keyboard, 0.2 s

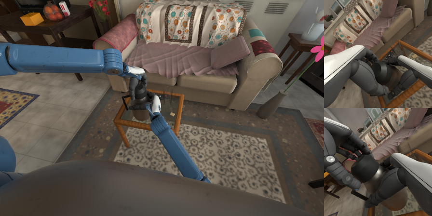R -143 616 590, -80 30 51, 54 1 84, 136, tips 21 -15 175, 30 147 177, 6 149 178, -18 150 173, -40 147 146. L -138 532 587, -2 100 0, -38 -1 -93, 111, tips 21 -1 176, 30 -132 178, 6 -134 178, -18 -133 172, -40 -135 152. Camera 764, 0 76 65, 100 0 0

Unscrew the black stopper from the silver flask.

R> a6 w3 L> a1 s1 e13 x1 middle 0 2 0
